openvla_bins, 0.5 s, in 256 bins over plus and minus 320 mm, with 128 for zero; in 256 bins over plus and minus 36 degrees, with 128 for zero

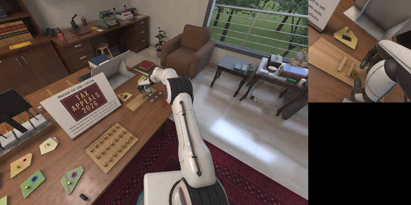R -82 -65 1108, 1 69 72, -78 -45 44, 19, tips 24 38 155, 24 95 156, 9 62 106, -14 57 94, -31 55 85. Base. Camera 808, 0 -68 -73

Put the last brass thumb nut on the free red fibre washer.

127 129 130 128 126 126 36 128 128 128 128 128 128 128 128 128 128 128 128 128 128 128 128 128 128
